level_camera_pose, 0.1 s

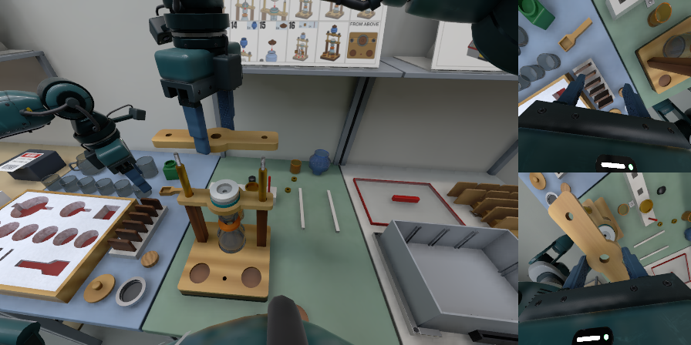R -69 149 278, 0 100 1, 43 -1 90, 59. L -294 313 361, 16 98 13, 65 -1 -76, 68. Base. Head 6 39. Camera 1276, 0 63 78, 100 0 0
R483537320500600501543499590059 L427578340516598513565499424068 B500500500 E500500

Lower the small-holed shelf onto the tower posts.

R482540320500600501544499590049
